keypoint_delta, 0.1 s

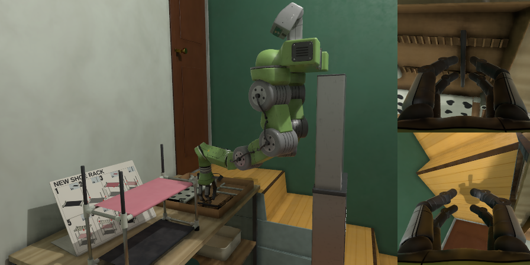R 430 429 1897, 0 86 50, -70 36 -62, 24, tips 18 -20 146, 18 20 146, -18 20 146, -18 -21 147. L 32 538 1431, 7 99 12, -49 14 -86, 19, tips 19 18 147, 18 -18 146, -18 -18 147, -18 18 147. Base. Camera 1373, 0 14 99, 100 3 0

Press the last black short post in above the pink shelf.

R500500500503498503497502497t500500500i500500500m500500500r500500500 L502515503497500497501499504t500500500i500500500m500500500r500500500 B500500500
